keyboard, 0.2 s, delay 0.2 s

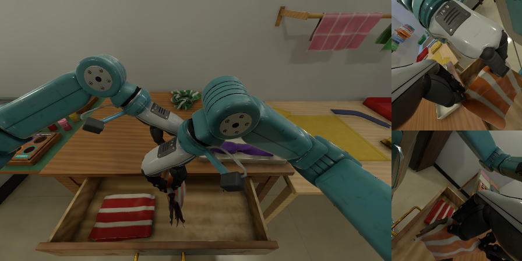R -62 305 155, -1 100 0, -100 -1 0, 0, tips 14 34 124, 21 49 125, 8 49 125. L -61 296 248, 1 100 0, -100 1 0, 0, tips 16 -37 125, 22 -50 126, 4 -47 125. Base. Head 0 42. Camera 1308, 0 67 74, 100 0 0

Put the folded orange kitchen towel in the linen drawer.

R> a5 f18 s1 x1 L> a5 f18 s1
